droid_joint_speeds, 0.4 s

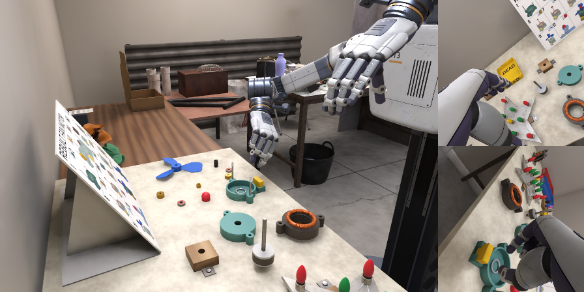R joints 46 48 -50 114 72 -59 -45, 527 -118 84, 42 3 -90, 3 100 5, 10, tips 15 29 124, 15 65 126, 7 43 74, -10 40 66, -21 39 60. L joints 98 50 -67 117 74 -98 62, 511 185 323, 0 0 -100, -100 0 0, 96, tips 15 12 123, 21 -106 124, 4 -106 125, -13 -107 122, -28 -104 102. Torso joints 665. Base. Camera 942 578 462, -36 -85 -38, -92 40 -2

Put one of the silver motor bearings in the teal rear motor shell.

[0.01, 0.07, 0.13, -0.17, 0.21, -0.11, 0.44, 0.98, 0.003, 0.006, -0.002, 0.003, -0.022, -0.005, 0.000, 0.000, -0.005, 0.000, 0.002, -0.005, -0.001, 0.000, -0.005, 0.00, 0.00, 0.00, 0.00, 0.00, 0.00, 0.00, 0.00, 0.000, 0.000, 0.000, 0.000, 0.000, 0.000, 0.000, 0.000, 0.000, 0.000, 0.000, 0.000, 0.000, 0.000, 0.000, 0.000, 0.000, 0.000, 0.000]
